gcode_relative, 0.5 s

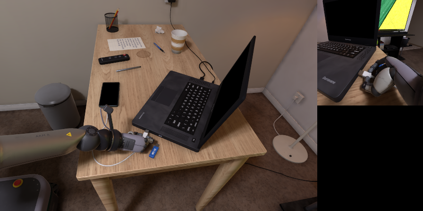R 751 -16 6, 47 60 -65, 81 -58 5, 5, tips 14 26 91, 15 49 93, 6 38 53, -9 37 46. Camera 698 -376 522, 17 69 -71, 98 -17 7

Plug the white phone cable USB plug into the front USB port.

G91 G1 X1.4 Y-0.7 Z-1.1 A-3.6 B2.0 C-2.0 S0.0
